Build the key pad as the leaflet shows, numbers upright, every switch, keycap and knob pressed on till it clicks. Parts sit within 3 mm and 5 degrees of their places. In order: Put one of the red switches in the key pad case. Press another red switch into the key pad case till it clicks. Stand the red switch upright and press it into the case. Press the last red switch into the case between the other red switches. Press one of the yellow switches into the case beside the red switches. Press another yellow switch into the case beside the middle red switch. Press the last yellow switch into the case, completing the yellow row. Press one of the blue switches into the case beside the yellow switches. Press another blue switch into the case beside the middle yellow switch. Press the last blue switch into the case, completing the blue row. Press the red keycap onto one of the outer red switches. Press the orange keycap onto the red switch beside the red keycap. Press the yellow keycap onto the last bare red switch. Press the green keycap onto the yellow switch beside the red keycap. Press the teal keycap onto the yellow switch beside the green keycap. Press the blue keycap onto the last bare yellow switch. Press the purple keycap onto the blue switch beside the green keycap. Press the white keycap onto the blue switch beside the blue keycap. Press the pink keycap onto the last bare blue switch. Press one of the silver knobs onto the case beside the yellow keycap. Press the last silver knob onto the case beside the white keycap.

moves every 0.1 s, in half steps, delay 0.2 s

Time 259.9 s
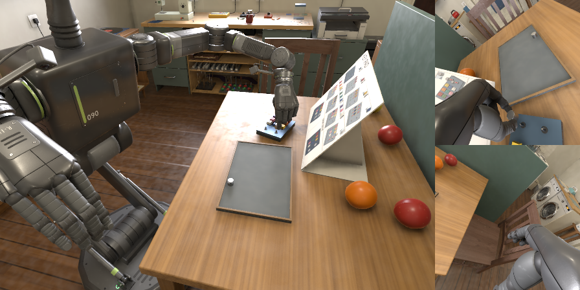C536 R445566308500600500587500451096t515488623i521606624m504606625r487607622l472604602e363555286 L546623447500600500500500600005t515467625i515439626m507456569r490459561l479460556e490564520

hold
hold
hold
L498502498
L500504496
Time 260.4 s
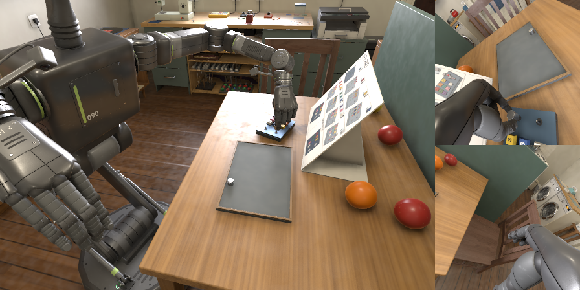C536 R446566308500600500587500451096t515488623i521606624m504606625r487607622l472604602e363555286 L546624448500600500500500600005t515467625i515439626m507456569r490459561l479460556e490564520

L500510496
L500510498
L498512500
L498510502
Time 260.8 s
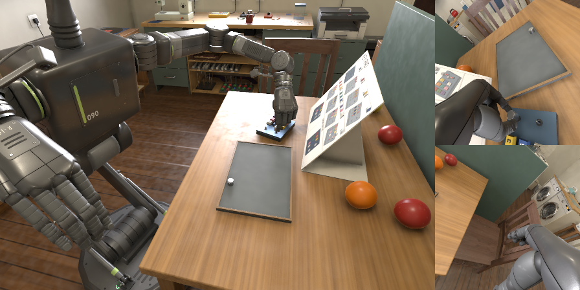C536 R446567308500600500587500451096t515488623i521606624m504606625r487607622l472604602e363555286 L546626448500600500500500600005t515467625i515439626m507456569r490459561l479460556e491565519

L498506500
hold
hold
hold
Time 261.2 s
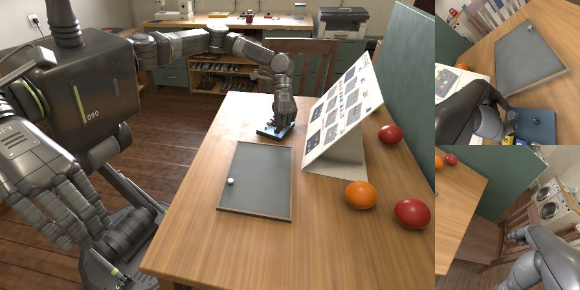C536 R446566308500600500587500451096t515488623i521606624m504606625r487607622l472604602e363555286 L546628448500600500500500600005t515468625i515440626m507456569r490459561l479460556e491565519

Lt500497499i500503499
Lt500499500i500499500
Lt500501500
Lt500501500i500498500
Lt500502500i499498500
Lt500503500i499497500
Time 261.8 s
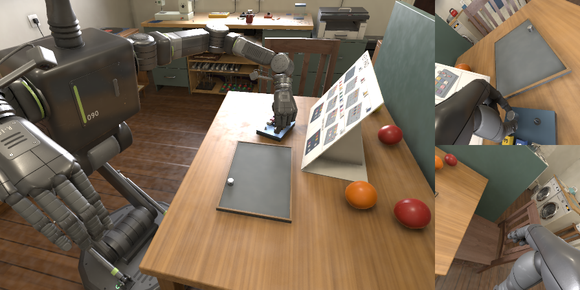C536 R446566308500600500587500451096t515488623i521606624m504606625r487607622l472604602e363555286 L546628448500600500500500600007t515469625i515439626m507456569r490459561l479460556e491565519

Lt500504500i499496500m500500502r500500502l500500501
Lt500502500m500501503l500501502
Lt500500499m500501503l500501503
Lm499500502r500500502
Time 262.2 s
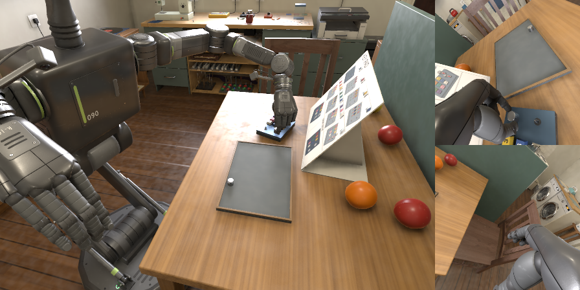C536 R446567308500600500587500451096t515488623i521606624m504606625r487607622l472604602e363555286 L546628448500600500500500600012t515473625i515435626m507456570r490459562l479460556e491565519

L498490500m499500502r500500502l500500502
L498476500i500500499r500500502
L498470502t500496500i501507499m500500502r500501502
L496478502
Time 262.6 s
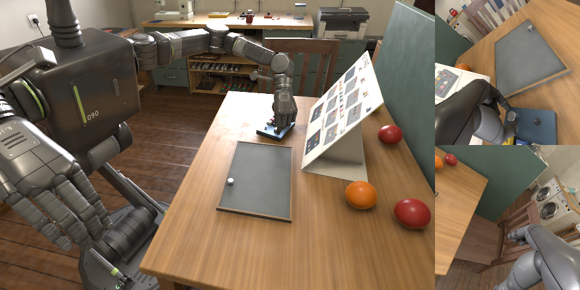C536 R446567308500600500587500451096t515488623i521606624m504606625r487607622l472604602e363555286 L546627448500600500500500600012t515472624i515434626m506457573r490459565l478461559e491565519

L496488502i500504500
Lt500497500i500504500
Lt500497500i500504500
Lt500497500
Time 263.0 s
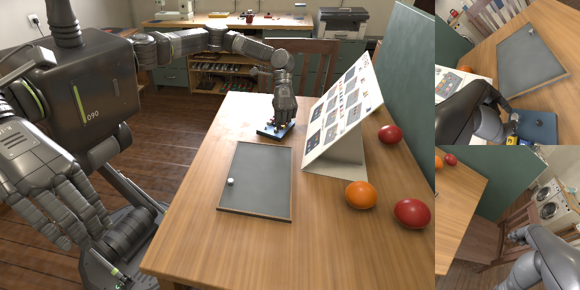C536 R446566308500600500587500451096t515488623i521606624m504606625r487607622l472604602e363555286 L546624448500600500500500600005t515468624i516440625m506457574r490460566l478461559e490564520

Lt500496500i501504500
Lt500496500i501504500
Lt500496500i501504500
Lt500496500i500504500
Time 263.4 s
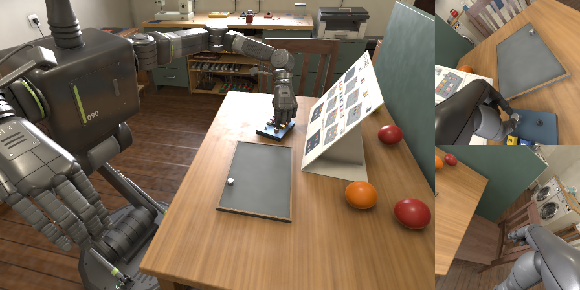C536 R446567308500600500587500451096t515488623i521606624m504606625r487607622l472604602e363555286 L546624448500600500500500600000t515464624i516445625m506457574r490460566l478461559e490564520

Lt500496500
Lt500496500
L498502500t500498500i500502499
L498508498t500496498i501506498m500500498r500499498l501500499
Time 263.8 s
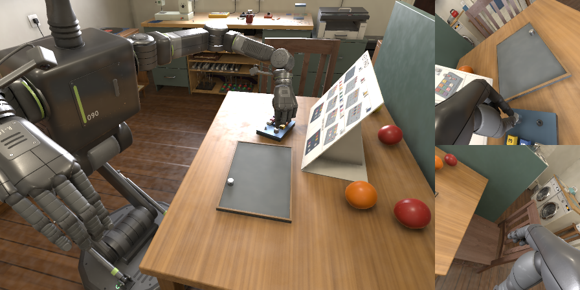C536 R446567308500600500587500451096t515488623i521606624m504606625r487607622l472604602e363555286 L546624448500600500500500600000t515461624i516448626m506457574r490460566l478461559e490564520

L498516500t500495498m500500497r500500497l501500498
L500520502m500500497r500500497l501500497
L500524504502500500500i501506498m500500497r500500497
L500528506m500500497l500500498
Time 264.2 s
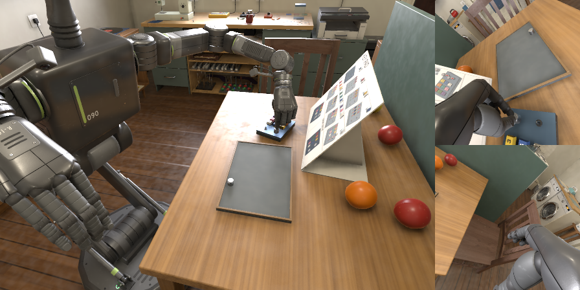C536 R445566308500600500587500451096t515488623i521606624m504606625r487607622l472604602e363555286 L546625448500600500500500600000t515461624i517449625m506457572r490460564l479461558e490564520

L500528506r500499498l500499498
hold
hold
L500530506
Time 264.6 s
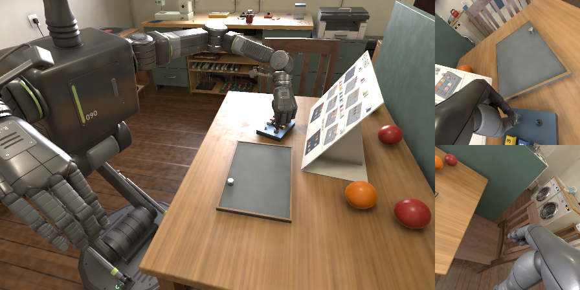C536 R445567308500600500587500451096t515488623i521606624m504606625r487607622l472604602e363555286 L546625448501600500500500600000t515461624i517449625m506457569r490459561l479460555e491565520

L500534506
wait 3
L500510504t500495499m500499499
L496488498t500499500i500501500m500500501r500500501l500501501
L485474481t500507500i499491501m500500504r500500502l500500502
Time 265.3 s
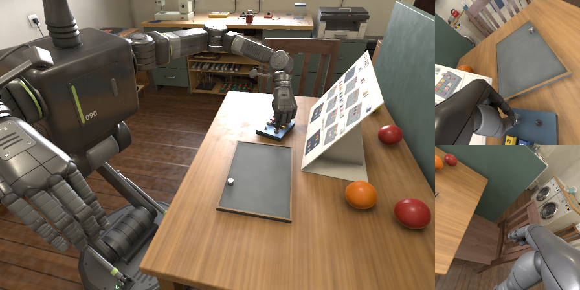C536 R445566308500600500587500451096t515488623i521606624m504606625r487607622l472604602e363555286 L546625448501600500500500600000t515461624i517449625m506457569r490459561l479460555e491565519

L469464458t500512500i498484500m500500506l500500503e502484500
L443472428t500512500i498483501r500500502
L425484401i499490499r500500502
L414494384r500500502l500500501
